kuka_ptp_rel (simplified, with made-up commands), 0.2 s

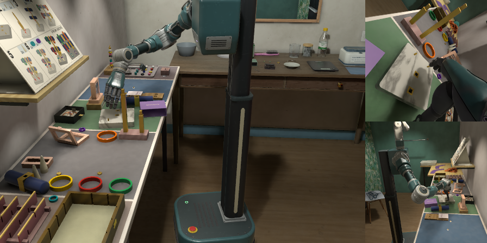R joints 34 50 -57 109 70 -48 -46, 463 -70 69, 26 3 -97, 8 100 5, 96, tips 15 -27 114, 21 119 116, 4 119 118, -12 120 114, -28 114 95. Torso joints 767. Base. Camera 354 1527 707, -11 -90 -42, -99 13 0

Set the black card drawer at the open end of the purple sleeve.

PTP_REL {A1 4.67, A2 -5.66, A3 0.50, A4 -10.44, A5 4.68, A6 -2.91, A7 -3.38}
SET_thumb({thumb_x 0.5, thumb_y 12.4, thumb_z 5.4})
SET_index({index_x -0.1, index_y -7.7, index_z 4.2})
SET_middle({middle_x 0.0, middle_y -5.8, middle_z 1.9})
